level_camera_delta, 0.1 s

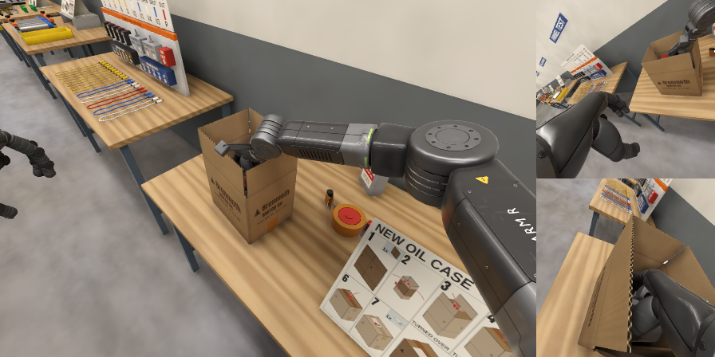R -68 486 516, -11 99 -5, -39 0 92, 57, tips 15 11 125, 23 83 126, 7 83 125, -10 40 66, -21 39 60. L -357 263 253, 1 99 14, -9 14 -99, 58, tips 15 -11 124, 24 -83 126, 6 -84 126, -10 -40 66, -21 -39 59. Base. Head 0 43. Camera 1483, 0 69 72, 100 0 0

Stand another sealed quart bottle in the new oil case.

R503443503501500501501t500500500i500500500m500500500r500500500l500500500 L500500500500500500501t500500500i500500500m500500500r500500500l500500500 B500500500 E499500
